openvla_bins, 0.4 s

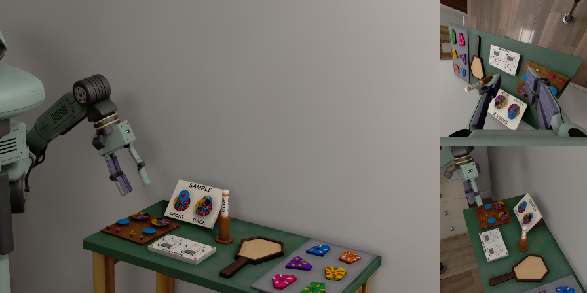R -209 89 1776, 41 91 8, -86 35 38, 48. Camera 757, 3 -96 -29

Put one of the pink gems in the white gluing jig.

137 152 155 195 170 146 51
